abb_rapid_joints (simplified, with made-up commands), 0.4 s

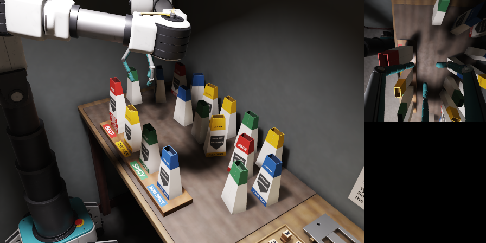R joints 78 34 -86 103 -100 90 -83, 449 -51 1042, -1 -1 -100, 88 -48 -1, 69, tips 0 -41 199, 36 21 199, -35 20 199. Torso joints 517. Base. Camera -37 -1039 1616, 46 67 -58, 84 -55 3
MoveAbsJ [78.4,33.6,-85.9,102.8,-99.8,90.5,-82.7], v10, fine, tool0;
g_MoveTo 68.9;
Set_thumb [0.0,-41.1,199.3];
Set_index [35.5,20.6,199.2];
Set_middle [-35.0,20.2,199.5];
Set_torso [517.2];
Set_base [0.0,0.0,0.0];

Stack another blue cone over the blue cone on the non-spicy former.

MoveAbsJ [77.5,18.2,-84.3,80.5,-102.0,89.7,-61.4], v300, fine, tool0;
g_MoveTo 69.1;
Set_thumb [0.0,-40.6,199.7];
Set_index [35.3,20.4,199.5];
Set_middle [-35.4,20.3,199.5];
Set_base [0.0,0.1,0.0];
